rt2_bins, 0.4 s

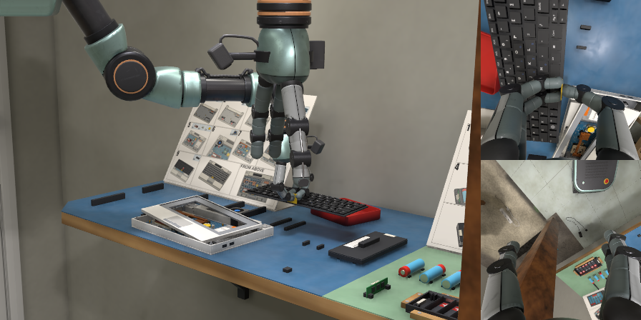R 365 -367 304, 0 0 -100, 0 100 0, 126, tips 0 -75 146, 12 74 147, -12 74 147. L 568 262 77, 9 -5 -99, -77 -64 -4, 0, tips 0 8 129, 12 -5 130, -12 -5 130. Base. Camera 150 -1132 467, 21 96 -20, 98 -21 0

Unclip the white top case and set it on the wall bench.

0 128 128 128 128 128 128 0 128 128 128 128 128 128 128 128 128 128 128 104 128 126 110 254 128 128 128 128 128 128 128 128 128 128 128 128
